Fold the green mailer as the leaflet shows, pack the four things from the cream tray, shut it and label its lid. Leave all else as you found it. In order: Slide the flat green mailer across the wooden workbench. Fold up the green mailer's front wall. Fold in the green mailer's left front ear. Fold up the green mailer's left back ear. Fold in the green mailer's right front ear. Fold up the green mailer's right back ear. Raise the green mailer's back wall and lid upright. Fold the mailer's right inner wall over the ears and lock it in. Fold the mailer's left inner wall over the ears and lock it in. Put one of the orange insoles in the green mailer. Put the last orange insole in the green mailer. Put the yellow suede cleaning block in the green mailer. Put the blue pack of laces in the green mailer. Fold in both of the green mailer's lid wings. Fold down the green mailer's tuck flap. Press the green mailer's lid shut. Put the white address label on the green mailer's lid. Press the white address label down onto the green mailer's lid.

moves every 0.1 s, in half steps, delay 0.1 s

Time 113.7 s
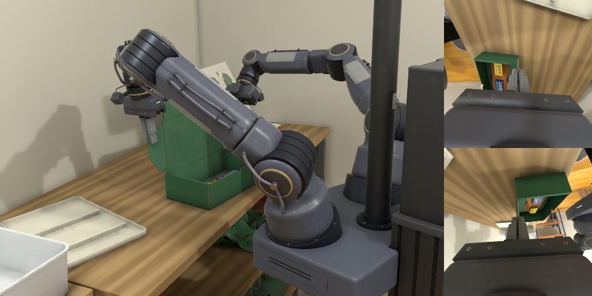C518 R498604655459570442580497440002e585558643 L446598588511599509421504561002e461531507

R512498489504528503500 L514498490501472504500
R517498482504546503500e594454489 L522498487503454505500
R519500478504554503500 L526498485503446505500
R517500478503554505500 L526500489503446505500
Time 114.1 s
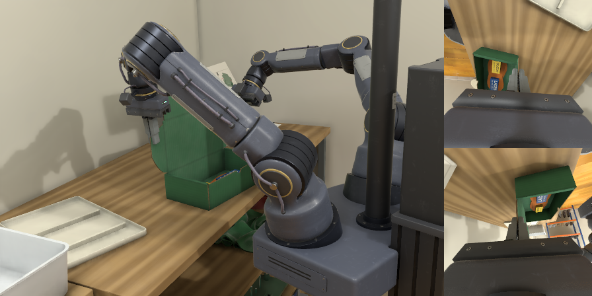C518 R499604654450570450570498429002e598552642 L447598587508599511413501549002e464527504

R513500478503554505500 L527500492503446505500
R511500477501556504500 L527500492504444503500
R509500475501554504500 L527502494506444503500
R507502475501554506500 L527502498506444503500
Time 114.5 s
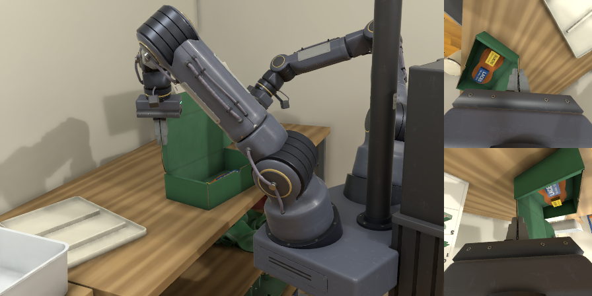C518 R503605649430569481529503404002e612538633 L454598584497599516400497504002e471520501

R508504473503552508500 L529504498509446505500
R506506473505552511500 L531506498511446508500
R504506470502550514500 L533506498513448508500
R502506472502548514500 L530508500515448506500e522488501
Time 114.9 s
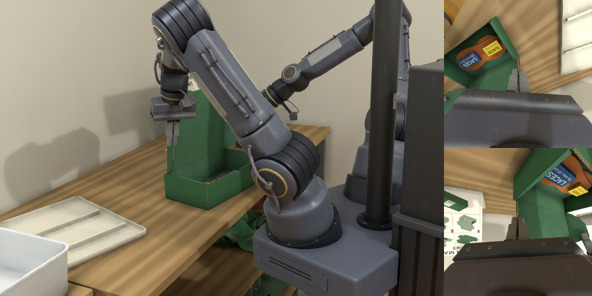C518 R504606644423563514487506401002e611523620 L460599584485597520408494462002e479515500

R500506472500550516500e431468460 L528508502518448504500
R498506473500550518500 L526508504518448504500
R495508477499550520500 L525510505520448505500
R499512480503542523500 L524514503523456509500
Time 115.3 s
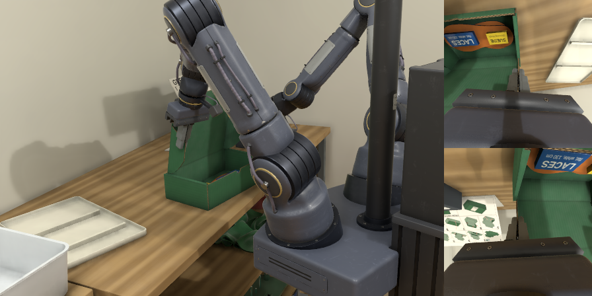C518 R505607639428553545449503414002e597515611 L466601585472593523430497429002e484512501

R510520483514522530500 L525524491527476522500
R518528486525504536500 L525532481530492534500
R519530491532494535500 L524538475525506540500
R517528494532488531500 L517538476521512541500
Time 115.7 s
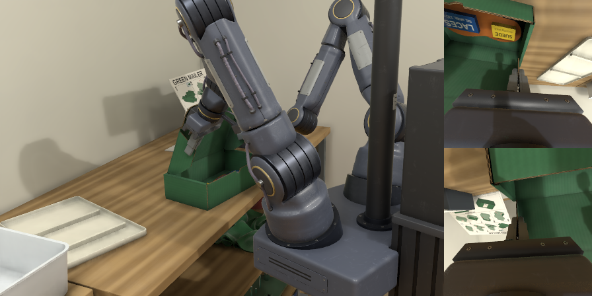C518 R506611635428531562434497425002e581526621 L471606584453582534445503417002e489509503

R511518495522490519500 L512524485513510526500
hold
R500500498500500500500
hold
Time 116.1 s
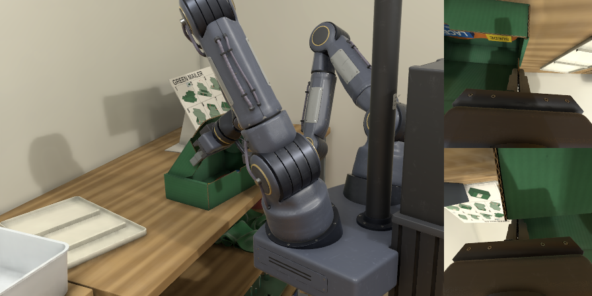C518 R508615634421509560439500421002e573541631 L473611581441567545439500421002e490510510

L500500498
hold
hold
L502502498
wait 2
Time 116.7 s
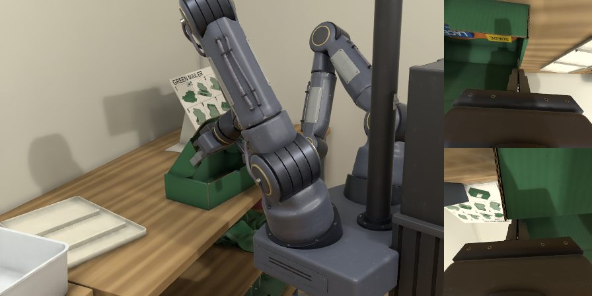C518 R508615634421509560439500421002e573541631 L473611581441567545439500421002e490510510

L500500500500500500516
hold
hold
hold
hold
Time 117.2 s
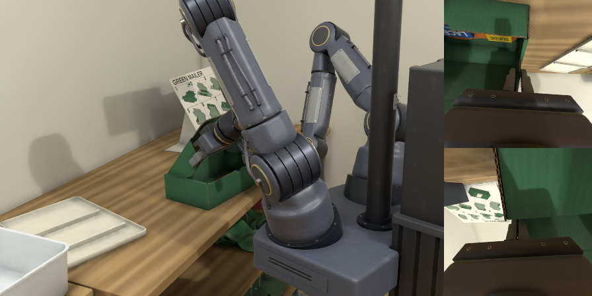C518 R508615634421509560439500421002e573541631 L473611581441567545439500421018e490510510

hold
L503496496
L517478482498502500500
L531460468494504497500
L521462466483514494500
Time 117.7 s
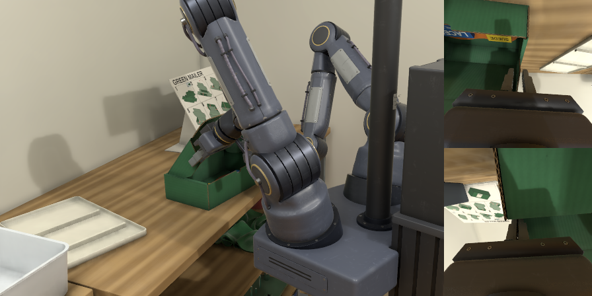C518 R508615634421509560439500420002e573541631 L474611580441567545439500421018e491509507

L504476474469524490500
L491484479465528487500
L489484480464532485500
L489482480464532485500
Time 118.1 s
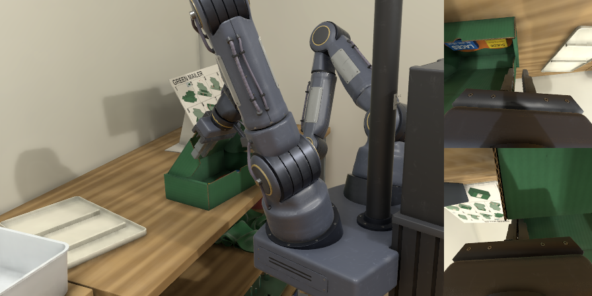C518 R508615634421509560439500420002e573541631 L477604574451577540429491430018e496506492

L488476484461536487508
L484464488461544491500
L479448493462554495525
L473428506470562500500
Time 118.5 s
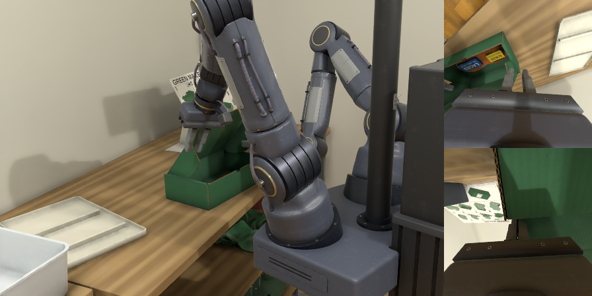C518 R508615634421509560439500420002e573541631 L473598570470592525411482458019e496507487

L471420518475566505527
L478424527479566509500
L492436541481560507506
L518454563483550504500
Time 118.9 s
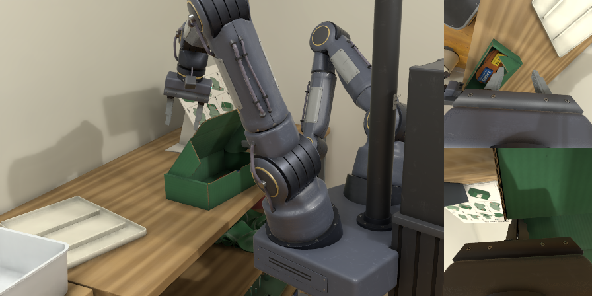C518 R508615634421509560439500421002e573541631 L467582574478596518403476509060e495507489

L538478576486538500500
L553494584490530499500
L559504585492526499500e471524591
L561508585492526499500
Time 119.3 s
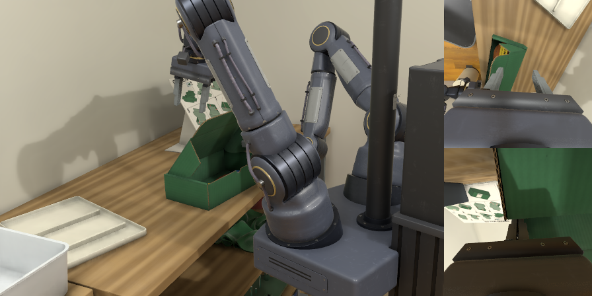C518 R508615634421509560439500421002e573541631 L472575587482597514410478538063e488510504

L560510581492524499500
L557514568494520499500
L550520551496514499500
L542526530
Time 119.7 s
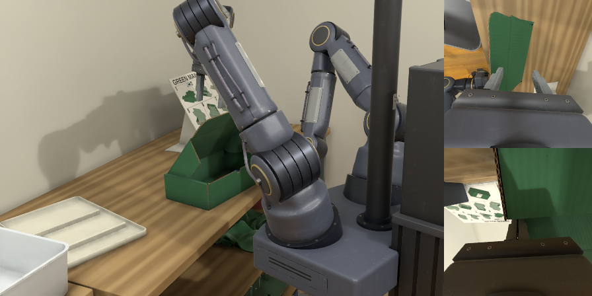C518 R508615634421509560439500420002e573541631 L486578607486598510420482557063e486515523

L537530511500502498500
L531532492497500494500
L526534483495500491500
L523540483493500491500
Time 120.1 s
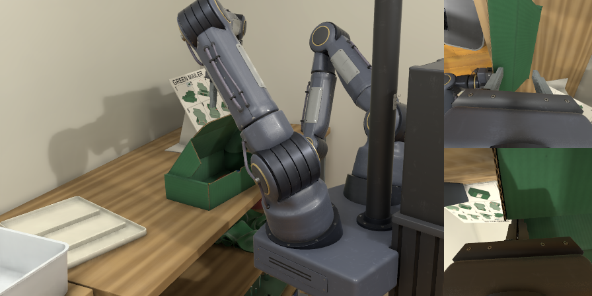C518 R508615634421509560439500420002e573541631 L494584611487599509422484560063e487517529

R500498498 L518546486493500491500
L512550489493500489500
L503550494493500489500
L494550501493500493500
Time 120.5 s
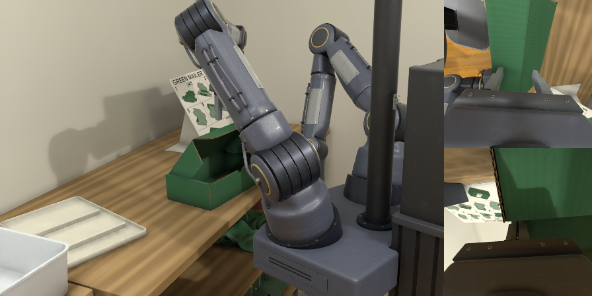C518 R509616634421508560440499420002e572542632 L498593609495600504421494560063e485519531

L487548506498500498491
L483538510507500507500
L483528510514500518478
L483518510519500527500
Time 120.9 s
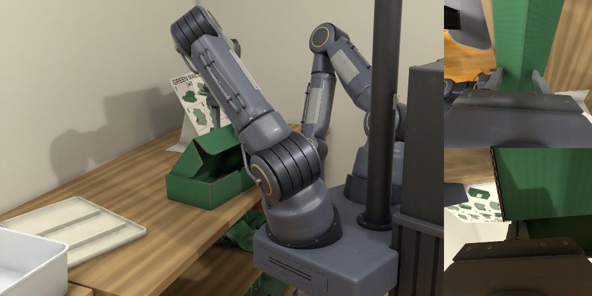C518 R508616634421509560440499420002e573542632 L496602610497600503421496561061e483523534

L487512506520500529490
L487510504520500529490
L487506506521500527490
L487504504521500527490
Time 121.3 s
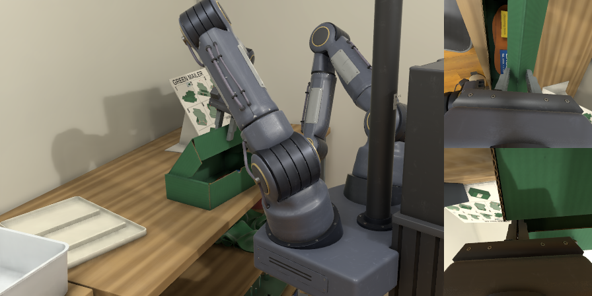C518 R508616634421509560439500421002e573542631 L493603613479596516423473558034e488518532

L489502505519500525490
hold
L496502497504500503497
hold
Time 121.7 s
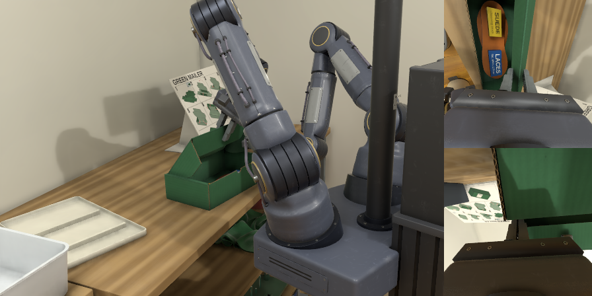C518 R508616634421509560439500421002e573541631 L492604614462588529430452553021e493515531

hold
R500498498500500500515
hold
hold
hold
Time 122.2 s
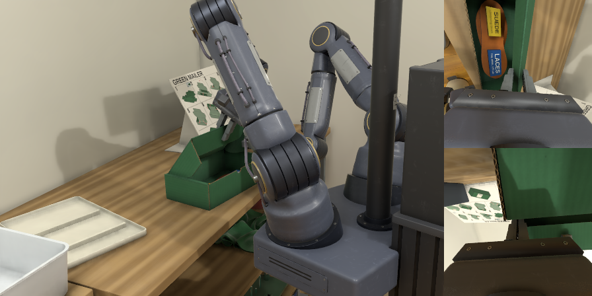C518 R508615634421509561439500421004e573541631 L491603614462587530430451553019e493515531

hold
hold
R514498488
R543494466
